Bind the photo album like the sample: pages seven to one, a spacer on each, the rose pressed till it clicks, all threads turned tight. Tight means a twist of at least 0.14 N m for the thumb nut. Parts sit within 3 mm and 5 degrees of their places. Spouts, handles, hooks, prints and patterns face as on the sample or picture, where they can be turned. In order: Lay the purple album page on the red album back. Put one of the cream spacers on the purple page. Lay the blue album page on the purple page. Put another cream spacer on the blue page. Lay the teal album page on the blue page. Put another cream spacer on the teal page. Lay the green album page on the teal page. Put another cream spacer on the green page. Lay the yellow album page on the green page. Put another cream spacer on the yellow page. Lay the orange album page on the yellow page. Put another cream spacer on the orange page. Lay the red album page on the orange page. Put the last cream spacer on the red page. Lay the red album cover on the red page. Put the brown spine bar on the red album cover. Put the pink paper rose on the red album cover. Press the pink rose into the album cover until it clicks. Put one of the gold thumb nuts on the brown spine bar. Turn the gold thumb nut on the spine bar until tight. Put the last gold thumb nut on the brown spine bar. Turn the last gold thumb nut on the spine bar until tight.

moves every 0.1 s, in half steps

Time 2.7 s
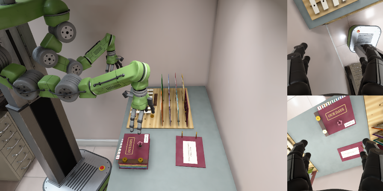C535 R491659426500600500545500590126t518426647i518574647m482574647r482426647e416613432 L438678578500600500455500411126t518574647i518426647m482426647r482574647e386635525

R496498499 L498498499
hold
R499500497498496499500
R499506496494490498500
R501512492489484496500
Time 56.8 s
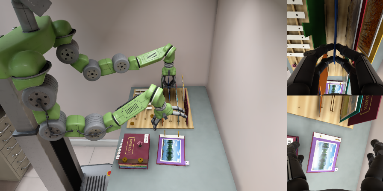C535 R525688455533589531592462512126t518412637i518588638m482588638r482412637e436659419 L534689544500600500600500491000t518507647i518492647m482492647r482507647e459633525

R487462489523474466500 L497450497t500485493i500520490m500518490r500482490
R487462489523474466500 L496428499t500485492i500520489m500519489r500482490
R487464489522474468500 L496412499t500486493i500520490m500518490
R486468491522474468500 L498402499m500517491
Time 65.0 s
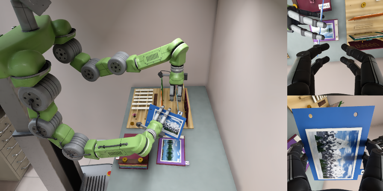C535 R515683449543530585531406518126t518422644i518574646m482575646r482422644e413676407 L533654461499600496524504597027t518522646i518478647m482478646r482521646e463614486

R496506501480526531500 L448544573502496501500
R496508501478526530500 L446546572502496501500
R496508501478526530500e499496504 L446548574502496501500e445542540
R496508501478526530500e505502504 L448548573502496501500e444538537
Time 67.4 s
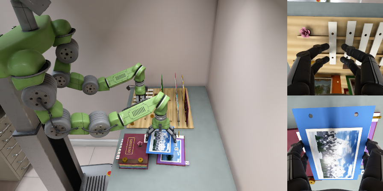C535 R513710445499600500599501486126t518423644i518575645m482575646r482423644e440657422 L485712529500600500509500600027t518522646i518478647m482478646r482521646e411659511

hold
R510500497
R524498494
R538500490
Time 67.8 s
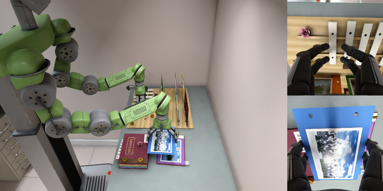C535 R515710445499600500599500486126t518423644i518575645m482575646r482423644e442656422 L485712529500600500509500600027t518522646i518478647m482478646r482521646e411659511

R546502489
R546504489500500500500
R538506490 L498500499
R522504493500500500500 L497504497
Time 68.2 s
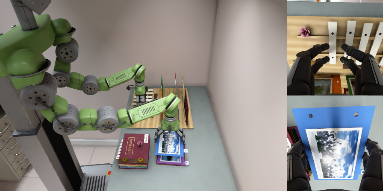C535 R525712442499600500599501486126t518423644i518575645m482575646r482423644e451652423 L485712529500600500509500600027t518522646i518478647m482478646r482521646e411659511

R508504496 L498510495502498501500
R501504498 L496516492
R498506499 L497520490
R498506499 L498524493
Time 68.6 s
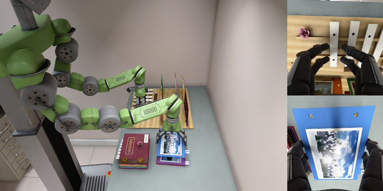C535 R527713442498600500599502486126t518423644i518575645m482575646r482423644e453652423 L485716528500600501508500600027t518522646i518478647m482478646r482521646e410661511

R498508499 L498522495
R498512499 L497516497
R498518499 L499508497501500498500
R496530499
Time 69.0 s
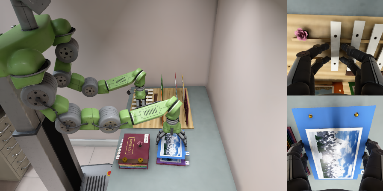C535 R527717442498600500599501486126t518423644i518575645m482576646r482423644e453653423 L485719527500600501508499600027t518522646i518478647m482478646r482521646e410662511

R498536499
R496532499r500519506
R498520499
R498510499
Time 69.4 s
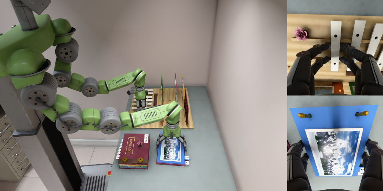C535 R527723442498600500599502486126t518423645i518575645m482575646r482423645e453654423 L485720527500600501508499600027t518522646i518478647m482478646r482521646e409662511

hold
hold
hold
hold
hold
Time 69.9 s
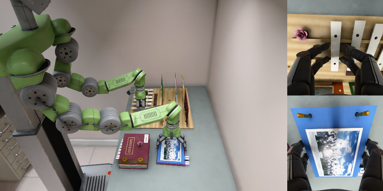C535 R527724442499600499599501486126t518423645i518575645m482575646r482423645e453654423 L485720527500600501508499600027t518522646i518478647m482478646r482521646e410662511

hold
L501500496
hold
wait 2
Rt500509503i500489504m500487504r500511504 Lt500496500i500505500m500504500r500496500
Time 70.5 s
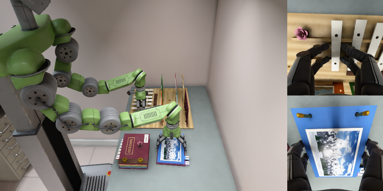C535 R527724442499600499599501486126t518423645i518575645m482575646r482423645e453654423 L485720527500600501508499600027t518522646i518478647m482478646r482521646e410663511

Rt500501501i500498501m500498501r500502501
Rt500499500i500501500m500501500r500499500 L498498499t500496500i500505500m500504500r500496500
Rt500499499i500501500m500501499r500499499 Lt500496500i500505500m500504500r500496500
Rt500499499i500502500m500502499r500498499 Lt500496500i500505500m500504500r500496500
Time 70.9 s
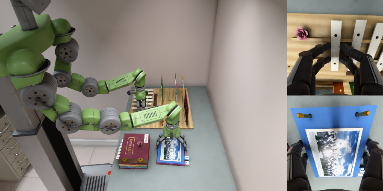C535 R527724442499600500599501486126t518421644i518578645m482578645r482421644e453654423 L485720527500600501508499600018t518518647i518483647m482482646r482518646e410663511

Rt500498498i500502499m500502498r500498498 Lt500501500i500501500m500504500r500496500
Rt500493495i500509494m500507495r500492494 Lt500498499i500504498m500502499r500497499
Rt500491494i500510493m500510493r500489493 Lt500494498i500509496m500507497r500493497
Rr500492495 Lt500493498i500510496r500492497
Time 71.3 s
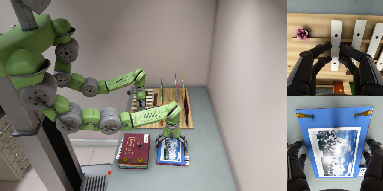C535 R527724442499600500599501486126t518415639i518584641m482583641r482415639e453654423 L485720527500600501508499600016t518517646i518485646m482484646r482516646e410662511

Rt500497498i500504497m500505497r500497498 Li500508497
Li500507498m500506498r500494498
Lt500497499i500507498m500506498r500493498
hold
hold
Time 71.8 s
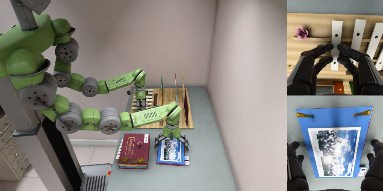C535 R527724442499600500599501486126t518412637i518588638m482588638r482412638e453654423 L486719527500600501508499600007t518512645i518488645m482487645r482513645e410662511

R498494499 Lm500506498
R498488499
R500480500 L498500499
R498466499 L498496499
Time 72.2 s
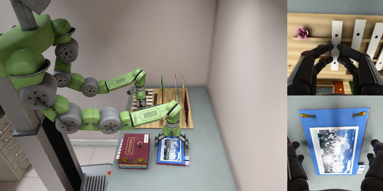C535 R527721442499600500599501486126t518412637i518588638m482588638r482412638e453654423 L486719526500600501508499600007t518512645i518489645m482488645r482513646e410662511

R497454497 L499486497
R492448493 L500470494
R487446483 L504458484
R476454466 L505452468
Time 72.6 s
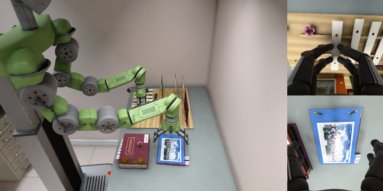C535 R525710439499600500599501486126t518412637i518588638m482588638r482412638e451652422 L486712524500600501508499600007t518512645i518489645m482488645r482514646e410660511

R465466449 L507454451
R453476434 L507462432
R447482423500500500500 L506476417500502500500
R442488418e446524466 L504488406
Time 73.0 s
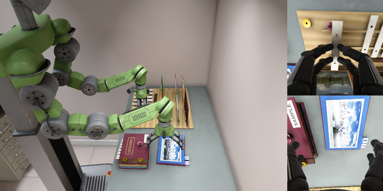C535 R515704425500600500599500486126t518412637i518588638m482588638r482412638e441654415 L488706508500600501509499600007t518512645i518489645m482488645r482514646e412658508

R441490415e473518482 L504496401e511496481
R441490415 L506500400497502501500
R444488418 L512500402
R451492429500500500500 L520500407498502499500
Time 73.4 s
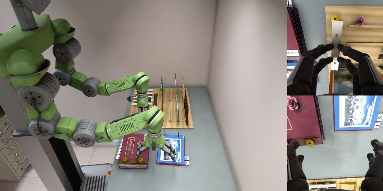C535 R503702407500600500599500486126t518412637i518588638m482588638r482412638e429658409 L490705487500600501510499599007t518512645i518489645m482488645r482514646e416658503

R461492443 L533498414
R471494462 L549498424498502499500
R483496477 L562498433
L574498442498502499500
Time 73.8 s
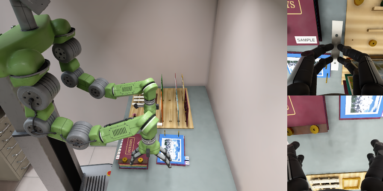C535 R497701399500600500599500486126t518412637i518588638m482588638r482412638e423658406 L502705470499600501511499599007t518512645i518489645m482488645r482514646e428656496

L580498444499504497500
L583498447
L578498449
L569496457
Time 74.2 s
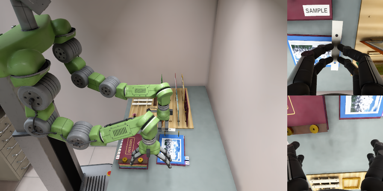C535 R498701399500600500599500486126t518412637i518588638m482588638r482412638e423658406 L519706458499600502513499599007t518512645i518489645m482488645r482514646e446649487

L555498466499502497500
L537498479
L523498489
hold
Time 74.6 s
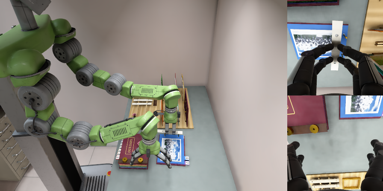C535 R498701399500600500599500486126t518412637i518588638m482588638r482412638e423658406 L527705453500600502514499599007t518512645i518489645m482488645r482514646e455642482

L501498503
L499498504498500499500
hold
hold
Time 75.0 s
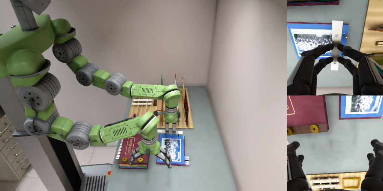C535 R498701399500600500599500486126t518412637i518588638m482588638r482412638e423658406 L527706453500600501514499599007t518512645i518489645m482488645r482514646e455642482

hold
hold
R498498499 L499498504
hold
L497498503
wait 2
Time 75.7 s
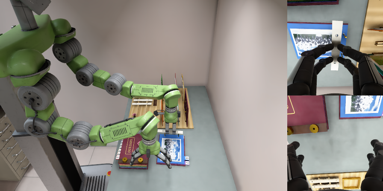C535 R498701399500600500599500486126t518412637i518588638m482588638r482412638e423658406 L527705453500600501514499599007t518512645i518489645m482488645r482514646e455642482

L501500509
L505502517501498498500
L505504521
L507506522
